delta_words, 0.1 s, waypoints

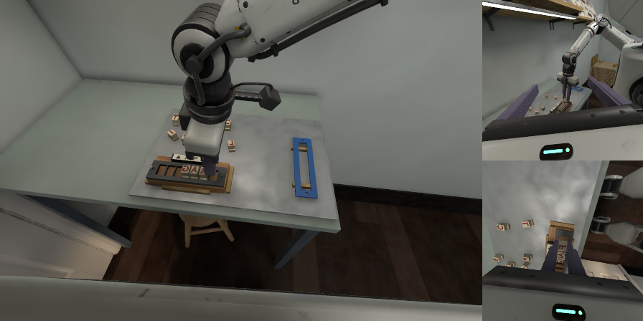R -64 352 248, -11 99 8, -13 7 -99, 21. L -280 95 125, 84 18 51, 52 -6 -85, 128. Base. Camera 443, 0 80 59, 100 0 0

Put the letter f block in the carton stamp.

R right 2 down 14 close 21
